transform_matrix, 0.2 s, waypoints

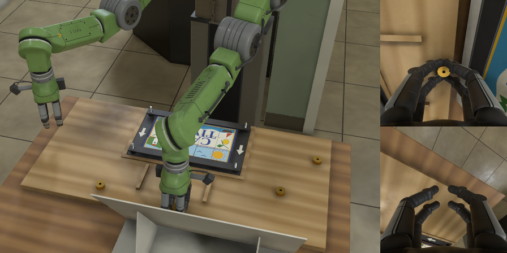R 531 -338 79, 0 0 -100, -81 -59 0, 17, tips 19 -17 147, 18 16 147, -18 16 146, -18 -16 147. L 665 100 34, 0 0 -100, 99 11 0, 0, tips 19 6 148, 18 -7 148, -18 -6 147, -18 8 148. Base. Camera 1394 403 1004, -70 -26 -66, -35 94 1
right matrix: 0.593 -0.805 0.001 0.531 -0.805 -0.593 0.000 -0.338 0.001 -0.001 -1.000 0.079; gripper: 0.017; thumb: 0.019 -0.017 0.147; index: 0.018 0.016 0.147; middle: -0.018 0.016 0.146; ring: -0.018 -0.016 0.147
left matrix: -0.108 0.994 0.001 0.665 0.994 0.108 0.002 0.100 0.002 0.001 -1.000 0.034; gripper: 0.000; thumb: 0.019 0.006 0.148; index: 0.018 -0.007 0.148; middle: -0.018 -0.006 0.147; ring: -0.018 0.008 0.148
base: 0.000 0.000 0.000

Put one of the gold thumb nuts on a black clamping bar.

right matrix: 0.593 -0.805 0.001 0.531 -0.805 -0.593 0.001 -0.339 0.000 -0.001 -1.000 0.079; thumb: 0.019 -0.017 0.146; index: 0.018 0.017 0.147; middle: -0.018 0.017 0.147; ring: -0.018 -0.017 0.147
left matrix: -0.110 0.994 0.001 0.665 0.994 0.110 -0.001 0.100 -0.001 0.001 -1.000 0.049; gripper: 0.001; thumb: 0.019 0.000 0.145; index: 0.018 0.003 0.143; middle: -0.018 0.003 0.143; ring: -0.018 0.000 0.143
base: 0.000 0.001 0.000
